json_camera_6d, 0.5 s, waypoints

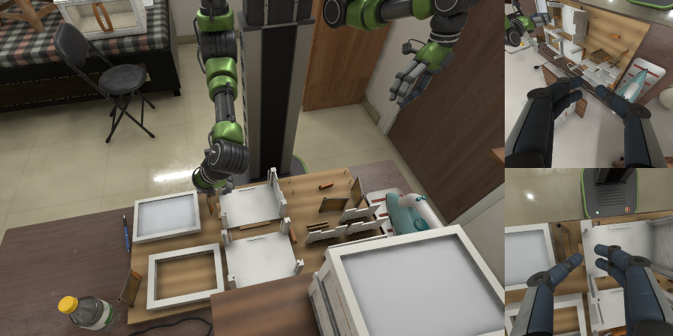R -105 66 835, 8 33 94, 98 -22 0, 17, tips 0 -17 145, 12 16 146, -12 16 146. L 385 -178 705, -48 80 35, 76 18 63, 17, tips 0 18 145, 12 -16 147, -12 -16 147. Base. Camera 842, -1 -60 -80
{"right": {"position": [-0.105, 0.066, 0.835], "rotation": [-0.203, -0.917, 0.342, 0.976, -0.217, -0.004], "gripper": 0.017, "thumb": [0.000, -0.017, 0.145], "index": [0.012, 0.016, 0.146], "middle": [-0.012, 0.016, 0.146]}, "left": {"position": [0.385, -0.178, 0.705], "rotation": [-0.444, -0.567, 0.694, 0.757, 0.178, 0.629], "gripper": 0.017, "thumb": [0.000, 0.018, 0.145], "index": [0.012, -0.016, 0.147], "middle": [-0.012, -0.016, 0.147]}, "base": [0.000, 0.000, 0.000]}

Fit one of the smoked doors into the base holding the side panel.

{"right": {"position": [-0.147, 0.061, 0.843], "rotation": [-0.204, -0.939, 0.276, 0.977, -0.214, -0.003], "gripper": 0.016, "thumb": [0.000, -0.018, 0.145], "index": [0.012, 0.016, 0.146], "middle": [-0.012, 0.016, 0.146]}, "left": {"position": [0.385, -0.178, 0.705], "rotation": [-0.444, -0.567, 0.694, 0.757, 0.177, 0.629], "gripper": 0.017, "thumb": [0.000, 0.018, 0.145], "index": [0.012, -0.016, 0.147], "middle": [-0.012, -0.016, 0.147]}, "base": [0.000, 0.000, 0.000]}
